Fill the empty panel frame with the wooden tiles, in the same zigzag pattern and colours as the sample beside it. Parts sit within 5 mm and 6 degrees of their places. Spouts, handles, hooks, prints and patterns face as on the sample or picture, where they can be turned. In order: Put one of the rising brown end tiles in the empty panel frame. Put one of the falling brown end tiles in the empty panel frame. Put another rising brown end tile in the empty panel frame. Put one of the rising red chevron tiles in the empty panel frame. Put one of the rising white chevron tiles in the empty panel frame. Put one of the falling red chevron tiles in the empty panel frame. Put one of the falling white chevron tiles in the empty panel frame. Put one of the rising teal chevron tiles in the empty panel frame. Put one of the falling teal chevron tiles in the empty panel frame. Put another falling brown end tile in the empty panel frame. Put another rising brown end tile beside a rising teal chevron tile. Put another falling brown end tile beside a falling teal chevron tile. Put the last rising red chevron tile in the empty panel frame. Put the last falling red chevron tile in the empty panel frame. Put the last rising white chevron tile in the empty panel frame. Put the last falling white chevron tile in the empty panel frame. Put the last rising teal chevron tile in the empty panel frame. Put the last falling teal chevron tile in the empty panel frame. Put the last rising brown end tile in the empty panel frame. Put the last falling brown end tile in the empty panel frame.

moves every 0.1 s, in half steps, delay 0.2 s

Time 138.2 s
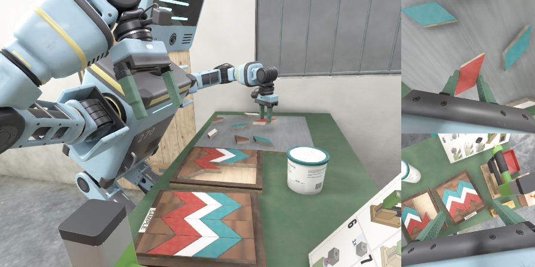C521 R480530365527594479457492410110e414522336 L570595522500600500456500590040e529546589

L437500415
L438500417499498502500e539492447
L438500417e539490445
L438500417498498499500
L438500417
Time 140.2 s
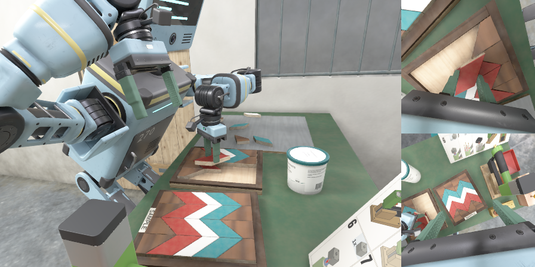C521 R480530365527594479457492410110e414521336 L502595433500600500449500586040e547542499

L478508468
L489506485
hold
L500502500
hold
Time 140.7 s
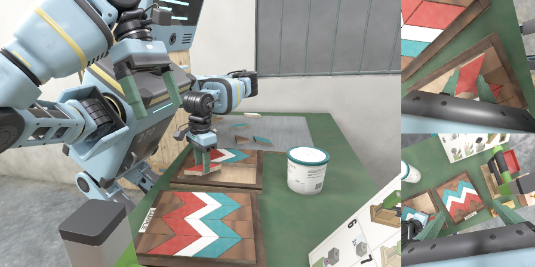C521 R480530365527594479457492410110e414522336 L495597423500600500448500586040e541543486

L500500500
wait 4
L500502500500498500500
L497504501
L497508501
L500512500
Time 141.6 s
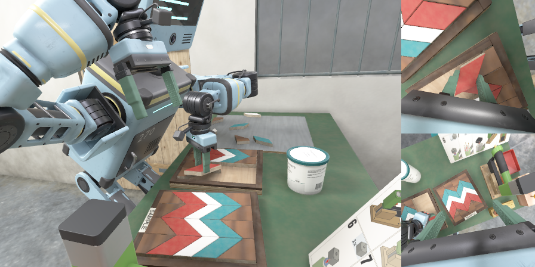C521 R480530365527594479457492410110e414522336 L495597423500600500448500586040e541543486

L499512502
L499510504
L499510502
L500510500
L500506500
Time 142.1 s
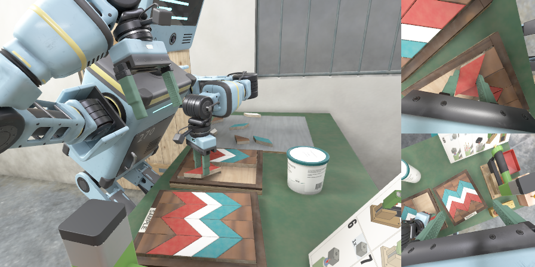C521 R480530365527594479457492410110e414522336 L495600424500600500448500585040e541544486

L500502500
hold
L500500500
L500500500500500500510
L500500500500500500507
hold
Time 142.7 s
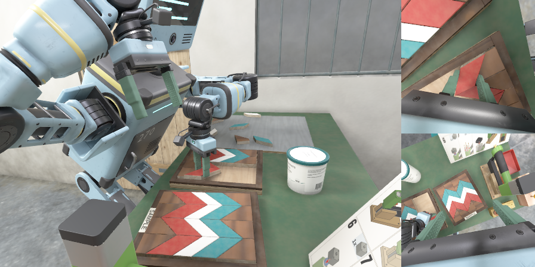C521 R480530365527594479457492410110e414522336 L495601424500600500448500585040e541545486

L500490500
L501478503500498500488
L507470514500496500500
L517468528500494500500
L529474546500490500500
